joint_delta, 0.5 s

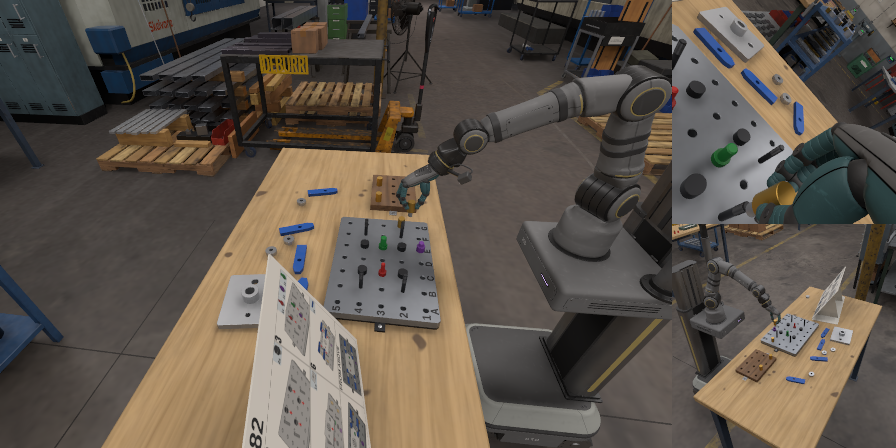R joints -27 10 -25 105 1 29 5, 537 36 143, 0 -1 -100, 100 -3 0, 13, tips 13 26 104, 18 51 105, 3 52 105. Torso joints 506. Base. Camera 656 762 633, 9 -79 -61, -99 -10 -1

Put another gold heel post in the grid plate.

R399590561368462548596487t501511497i500494497m500495498 B500500500
